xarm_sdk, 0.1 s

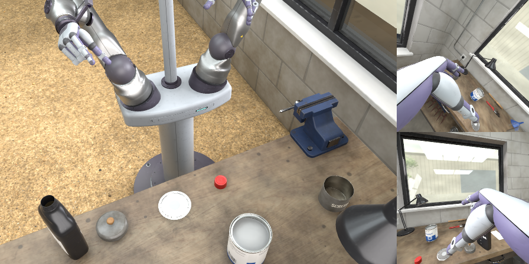R 312 -297 1253, 71 46 -53, 70 -44 56, 72, tips 17 -12 136, 28 115 137, 6 37 99, -11 31 88. L 286 99 1315, 76 -56 -34, -56 -82 10, 106, tips 17 12 136, 28 -115 137, 6 -116 138, -18 -116 134. Camera 1166 -329 1881, -62 24 -75, 35 94 0
right.set_servo_cartesian([312.4, -297.5, 1252.9, 133.5, -39.6, 92.0])
right.set_gripper_position(577)
right.move_thumb(16.6, -12.5, 135.6)
right.move_index(28.4, 114.7, 137.3)
right.move_middle(5.5, 36.8, 98.8)
right.move_ring(-10.9, 30.5, 88.1)
left.set_servo_cartesian([286.5, 99.0, 1315.3, 164.0, -69.0, -19.2])
left.set_gripper_position(850)
left.move_thumb(16.5, 12.1, 135.8)
left.move_index(28.4, -114.9, 137.3)
left.move_middle(5.5, -115.6, 137.8)
left.move_ring(-17.6, -116.1, 133.8)

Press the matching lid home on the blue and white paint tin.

right.set_servo_cartesian([322.1, -285.6, 1242.3, 136.9, -31.5, 91.0])
right.set_gripper_position(579)
right.move_thumb(16.4, -12.1, 135.7)
right.move_middle(5.5, 37.0, 98.7)
right.move_ring(-11.0, 30.4, 87.9)
left.set_servo_cartesian([286.4, 99.2, 1315.2, 164.0, -69.0, -19.2])
